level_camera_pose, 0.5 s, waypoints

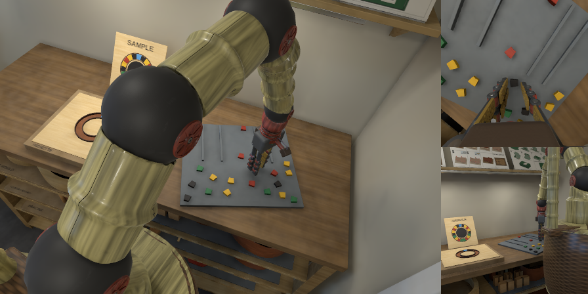R 230 839 630, 0 100 0, 81 0 59, 31. Base. Camera 1768, 9 76 64, 99 -11 0
R557710407500600500581500559031 B500500500

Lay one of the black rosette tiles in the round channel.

R557711408
